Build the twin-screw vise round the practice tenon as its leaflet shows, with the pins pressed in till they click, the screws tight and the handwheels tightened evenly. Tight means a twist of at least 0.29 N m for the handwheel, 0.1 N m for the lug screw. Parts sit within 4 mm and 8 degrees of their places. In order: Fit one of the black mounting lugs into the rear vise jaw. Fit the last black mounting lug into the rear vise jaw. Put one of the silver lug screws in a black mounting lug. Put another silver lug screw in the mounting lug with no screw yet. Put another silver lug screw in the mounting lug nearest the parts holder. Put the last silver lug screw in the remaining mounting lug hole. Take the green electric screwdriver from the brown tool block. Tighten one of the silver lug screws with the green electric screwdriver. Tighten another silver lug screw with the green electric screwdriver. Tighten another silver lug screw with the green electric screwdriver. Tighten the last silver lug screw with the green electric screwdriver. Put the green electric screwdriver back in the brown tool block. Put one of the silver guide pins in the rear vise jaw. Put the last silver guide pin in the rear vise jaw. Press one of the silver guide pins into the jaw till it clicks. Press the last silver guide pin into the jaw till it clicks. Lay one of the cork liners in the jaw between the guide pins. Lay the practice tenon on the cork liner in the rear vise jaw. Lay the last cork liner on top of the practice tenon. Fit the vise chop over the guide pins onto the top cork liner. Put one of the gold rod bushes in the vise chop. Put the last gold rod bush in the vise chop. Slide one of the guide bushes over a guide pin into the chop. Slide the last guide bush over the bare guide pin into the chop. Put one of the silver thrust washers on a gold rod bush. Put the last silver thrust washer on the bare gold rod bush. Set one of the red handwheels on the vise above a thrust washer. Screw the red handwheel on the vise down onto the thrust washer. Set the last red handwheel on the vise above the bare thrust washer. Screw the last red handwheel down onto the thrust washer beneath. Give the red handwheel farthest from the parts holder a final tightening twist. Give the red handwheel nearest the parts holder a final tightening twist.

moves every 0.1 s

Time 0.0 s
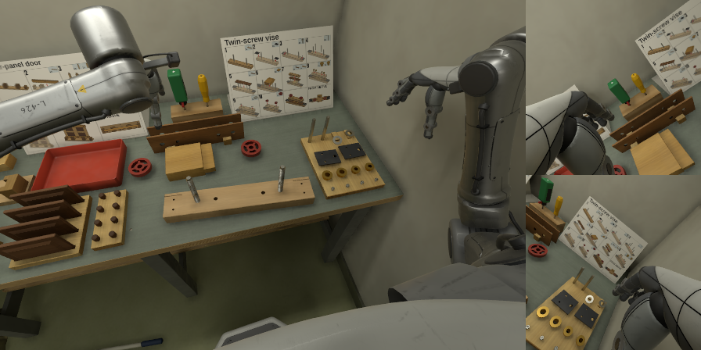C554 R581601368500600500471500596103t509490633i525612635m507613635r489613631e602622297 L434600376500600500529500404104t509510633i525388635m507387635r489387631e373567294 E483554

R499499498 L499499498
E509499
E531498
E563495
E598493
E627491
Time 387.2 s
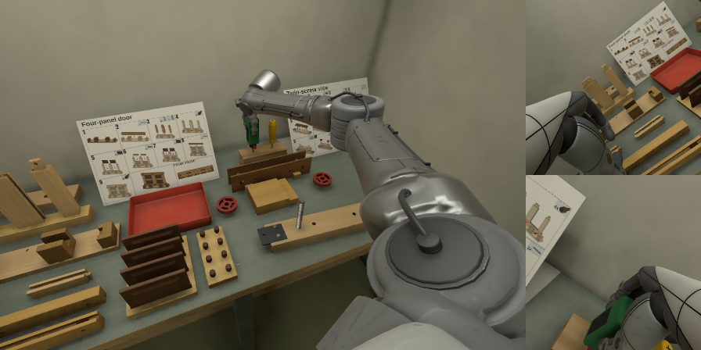C540 R484625467500600500466500594036t514523634i525575636m506576635r488575631e545566371 L366591290500600500536500407008t517467623i518432623m506453580r489457571e352551179 E459540

R501475499t503531491i498482495m500491497
R500469498t503534489i498480494m500490497r500495499
R500468497t503535488i498479493
R500468498t503535488
R500468499t503535488
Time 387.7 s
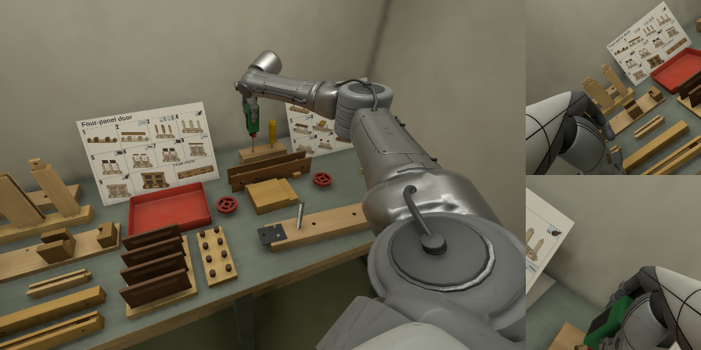C540 R485611467500600500466500594036t514524634i525575636m507576635r488575632e547560371 L366591290500600500536500407008t517467623i518432623m506453580r489457571e352551180 E459540

R500467498t503535488
R500461498t503535488r501495499
R500454498t503535488
R500446498t503535488e490474501
R500442497t503535488r500494498
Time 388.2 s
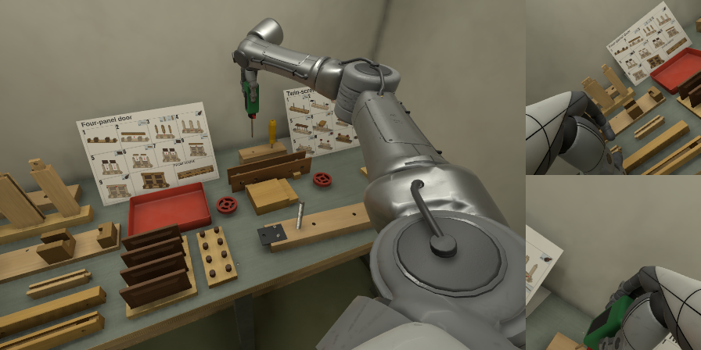C541 R484590467500600500466500594036t514524634i525575636m507576635r489575632e546551371 L366591290500600500536500407008t517467623i518432623m506453580r489457571e352552179 E459540

R501441496t503535488
R502443493t503535488
R508454483500499500500t503535488r500495499
R515476466500496499500t503535488
R520504459500494499500t503535488
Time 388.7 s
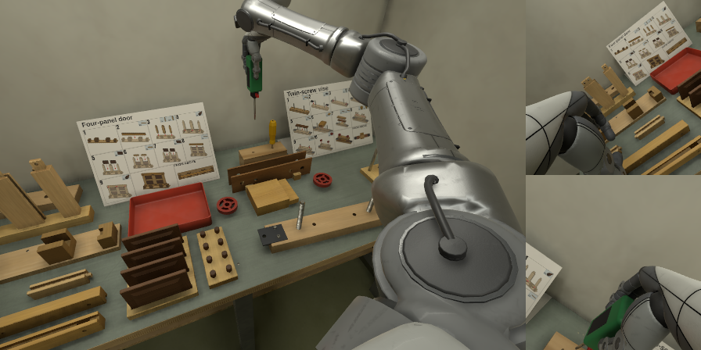C540 R488570458500600501463500593036t514524634i525575636m507576635r488575632e553540370 L366591290500600500536500407008t517467623i518432623m506453580r489457571e352552179 E459540

R518528464t503535488m500489496e544506489
R513542474499497500500t503535488e532511491
R508545481t503535488e521512494
R505540485498498500500t503535488
R505533486499498500500t503535488
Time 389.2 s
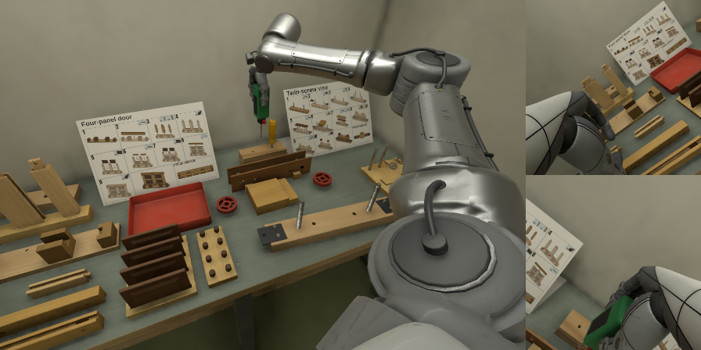C540 R493590448501600500459501591036t514523634i525575636m507576635r488575632e570544365 L366591290500600500536500407008t517467623i518432623m506453580r489457571e352551180 E459540

R505524488t503535488
R505518491t503535488
R502511494t503535488
Rt503535488
Rt502535488
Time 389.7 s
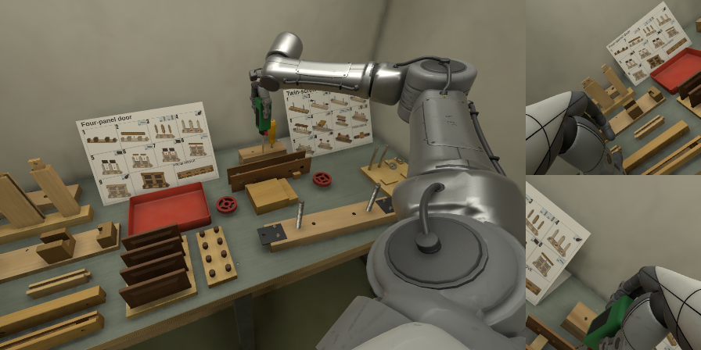C540 R494597445501600500458500591036t514523634i525575636m507576635r488575632e573547364 L366591290500600500536500407008t517467623i518432623m506453580r489457571e352551180 E459540

Rt502535488
R500497498500499500500t502535488
Rt502535488
R501498498500500500500t502535488
Rt502535488
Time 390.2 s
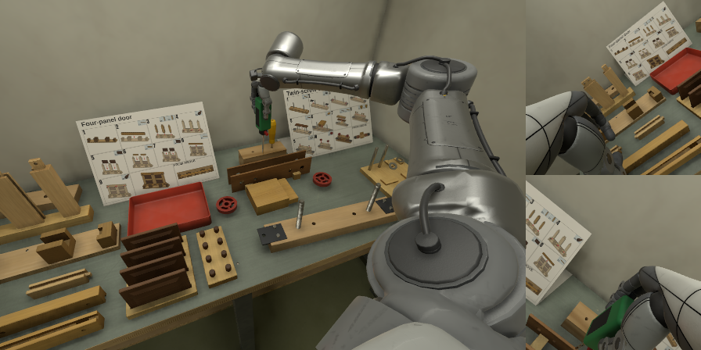C540 R494597445501600500457501591036t514523634i525575636m507576635r488575632e573546364 L366591290500600500536500407008t517467623i518432623m506453580r489457571e352551180 E459540

R500498498t502535488 B499500499
Rt502535488 B493499491
Rt502535488 B480497475
Rt502535488 B465496457
Rt502535488 B453496443
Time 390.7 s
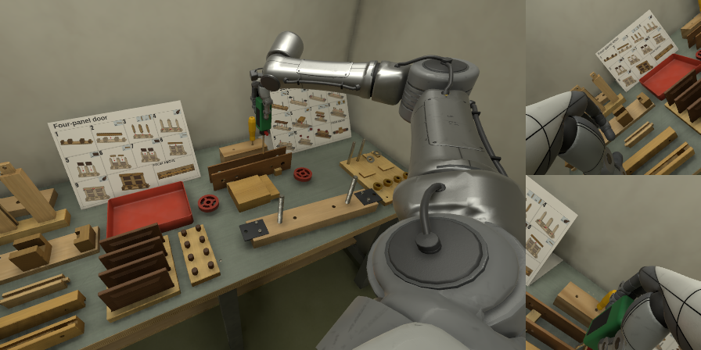C541 R496597444501600499458501591036t514523634i525575636m507576635r488575632e571546365 L367591289501600500535499406008t517467623i518432623m506453580r489457571e353551176 E459540

Rt502535488 B445495434
Rt502535488 B443495431
Rt502535488 B445495433
R495499500t502535488r501495499 B452496441
Rt502535488 B463496455
